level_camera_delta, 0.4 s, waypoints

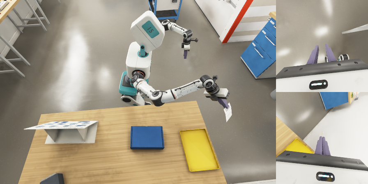R 558 800 399, 68 67 -29, 49 -71 -51, 0. L 470 988 1079, 17 99 -2, -10 0 -99, 30. Base. Camera 1960, -2 84 54, 100 2 0

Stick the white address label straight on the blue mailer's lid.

R499500500500500500501 L500500500500500500500 B521498375
